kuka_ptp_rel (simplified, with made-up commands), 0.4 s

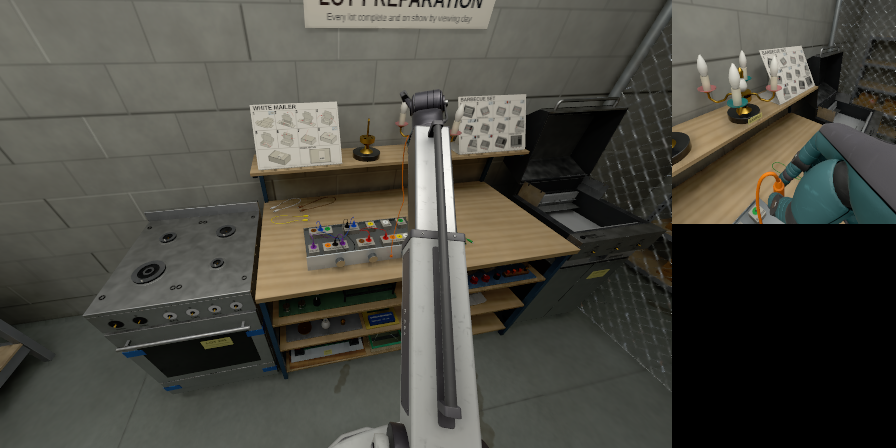R joints 21 120 235 -13 -72 63, 780 -298 536, 55 15 -82, 28 -96 1, 0, tips 15 40 122, 16 63 122, 7 33 72, -8 29 65, -17 30 58. Torso joints 692. Base. Camera 38 150 825, 77 -18 -61, -23 -97 0

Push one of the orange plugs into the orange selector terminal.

PTP_REL {A1 -0.76, A2 -1.25, A3 21.6, A4 -0.68, A5 1.07, A6 0.98}
